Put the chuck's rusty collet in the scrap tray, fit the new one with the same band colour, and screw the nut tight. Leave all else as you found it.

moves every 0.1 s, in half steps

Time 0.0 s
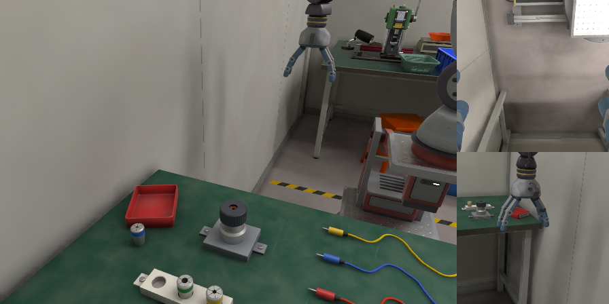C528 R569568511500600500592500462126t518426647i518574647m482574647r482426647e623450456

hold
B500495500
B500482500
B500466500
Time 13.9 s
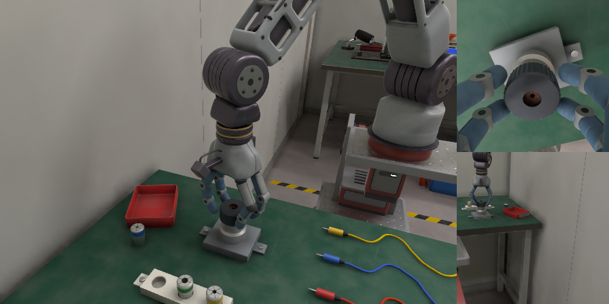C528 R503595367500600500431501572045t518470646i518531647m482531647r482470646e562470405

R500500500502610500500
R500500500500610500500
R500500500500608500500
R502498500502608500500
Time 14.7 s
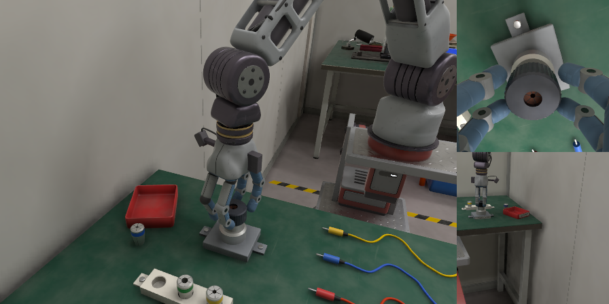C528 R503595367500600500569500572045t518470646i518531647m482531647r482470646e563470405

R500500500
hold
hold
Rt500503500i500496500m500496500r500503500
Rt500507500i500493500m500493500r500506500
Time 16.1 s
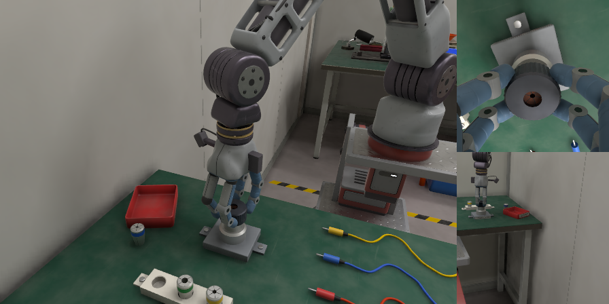C528 R503595367500600500556500583030t519477646i518523646m482523646r482476646e563470405

R500498500500394500500
R500498500500392500500t499528488i500461480m500461480r500539480
R500498500500390500500t499531485i500457476m500457476r500543476
R500498500498390500500t499534482i500454471m500453471r500547471
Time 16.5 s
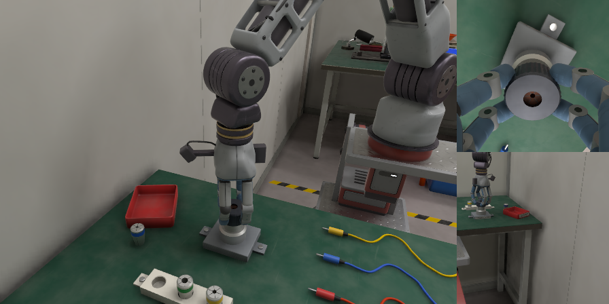C528 R503595367500600500482500598030t519477646i518523646m482523646r482476646e563470405

R500498500498390500500
R500498500500390500500
R500496500500392500500i500454472
R500496500498392500500
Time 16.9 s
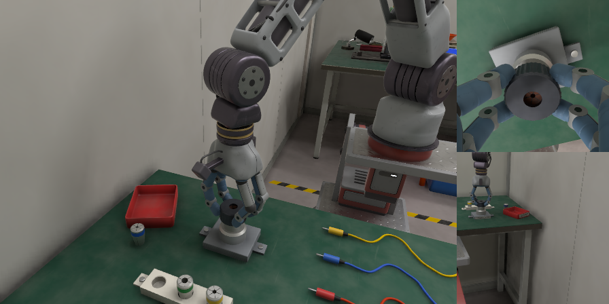C528 R503595366500600500417500557029t519477645i518523646m482523646r482477646e563470405

R500496502498390500500
R500496502500390500500
R500496502500390500500
R500496502500392500500
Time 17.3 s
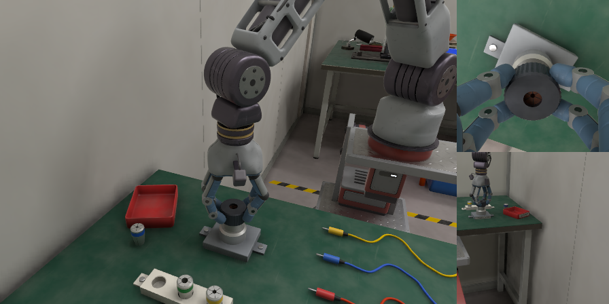C528 R503595366500600500402500481029t519477645i518523646m482523646r482477646e563470405

R500496502498392500500
R500496502498390498500
R500496502500390498500
R500496502500390500500
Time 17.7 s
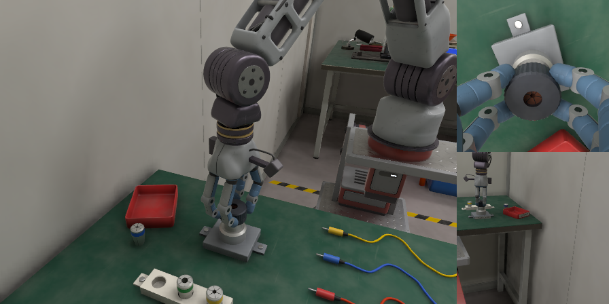C528 R503595366500600500445500417029t519478645i518523646m482523646r482477645e563470405

R500496502500390500500
R498496502500392500500
R498496500500392500500
R498496500500390500500
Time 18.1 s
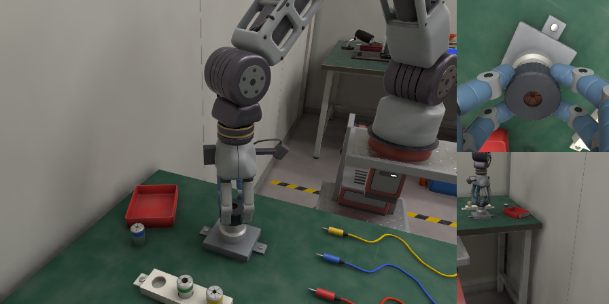C528 R503595367500600500520500402029t519478645i518523646m482523646r482477645e563470405

R498494500500390500500
R498494500500390500500
R498494500500392500500
R498494500500392500500
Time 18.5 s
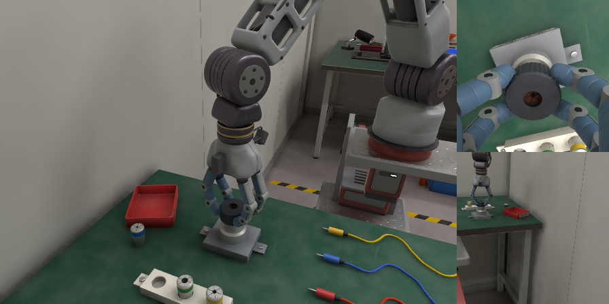C528 R503595367500600500584500445029t519478645i518523646m482523646r482477645e563470405

R498494500500390500500
R498494500500390500500i501454472m501453472r501546472
R500494500500390500500i501454472m501453472r501546472
R500494500500414500500i501454472m501453472r501546472
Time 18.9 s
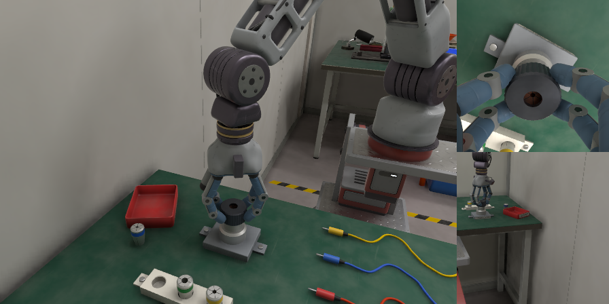C528 R503595367500600500598500521029t519478645i518523646m482523646r482477646e563470406

R500494500500456500500i501454472m501453472r501546472
Ri501454472m501453472r501546472
Ri501454472m501453472r501546472
Ri501454472m501453472r501546472
Rt499518493i501474489m501473489r501527489
Rt500501500i500499500m500499500r500501500
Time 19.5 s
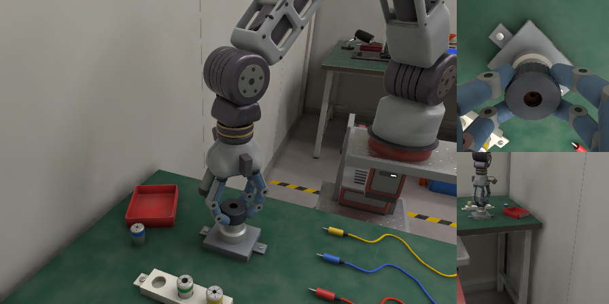C528 R503595367500600500592500540029t519477645i518523646m482523646r482477646e563470406

Rt500499500i500500501m500500501r500500501
R500496500i500500499m500500499r500500499
Rt500500499i500499499m500499499r500500499
Rt500500499i500500499m500500499
Rt500496500i500503500m500504500r500496500
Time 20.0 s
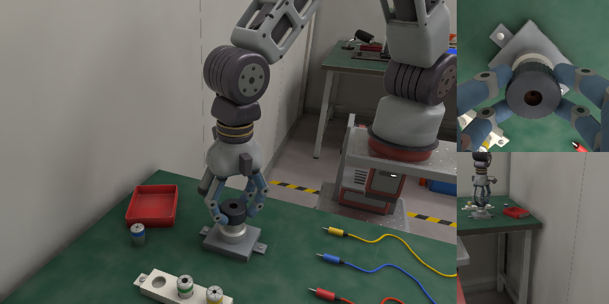C528 R503595367500600500592500540035t519475646i518526646m482526646r482474646e563469406

Rt499494501i500505500m500505500r500495501
Ri500506500
Ri500503500
R500500500500524500500
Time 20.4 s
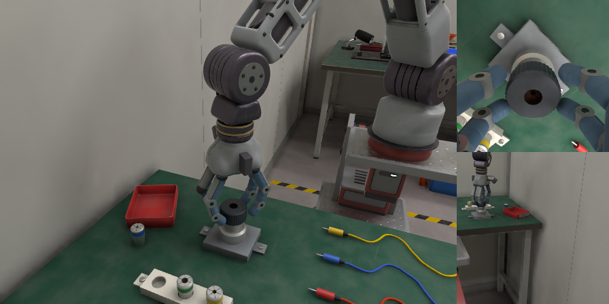C528 R503594367500600500592500540046t519469646i518531646m482531646r482469647e563469406

R500500500500566500500
R500502500500596500500
R500502500500608500500
R500500500500610500500
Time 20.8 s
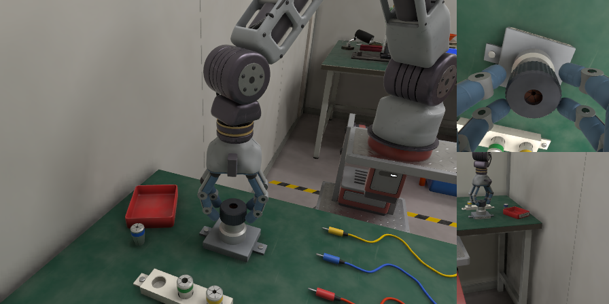C528 R503595366500600500600500491047t518469646i518531646m482531646r482469647e563469406

R500500500502608500500
R500500500502608500500
R500500500500610500500
R500500502500610500500
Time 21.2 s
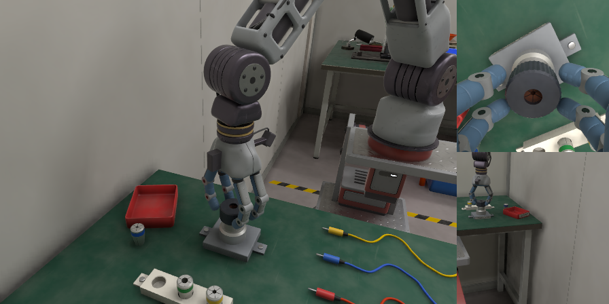C528 R503594366500600500555500417047t518469646i518531646m482531646r482469647e563469406

R500500500500608500500
R500500500500608500500
R500500500500610500500
R500502500500610500500
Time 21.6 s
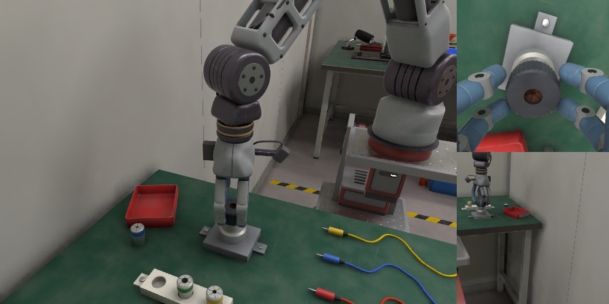C528 R503595367500600500480500402047t518469646i518531646m482531646r482469647e563469406

R500500500500610500500
R500500500500608500500
R500500500500608500500
R500500500500608500500
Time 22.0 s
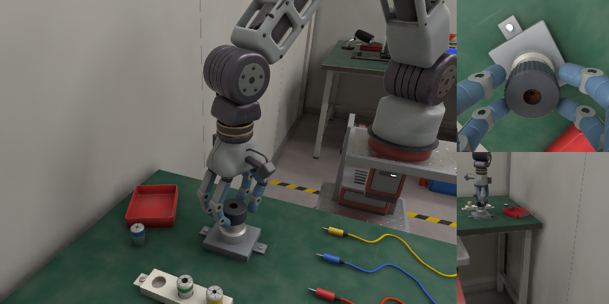C528 R503595367500600500416500445047t518469646i518531646m482531646r482469647e563469406

R502500500500610500500
R500500500500610500500
R500500500500610500500
R500502500500608500500
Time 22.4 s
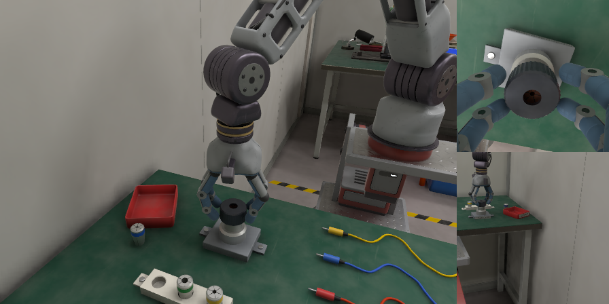C528 R503595367500600500402500522047t518469646i518531646m482531646r482469647e563469406

R500502500500608500500
R500500500502608500500
R500500500502610500500
R500500500500610500500
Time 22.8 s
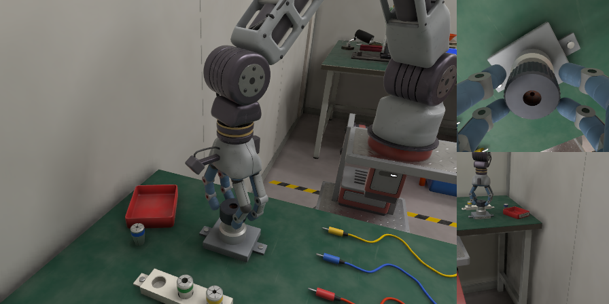C528 R503595367500600500446500584047t518469646i518531646m482531646r482469647e563470405

R500500500500610500500
R500500500500608500500
R500500500500608500500
R500500500500610500500
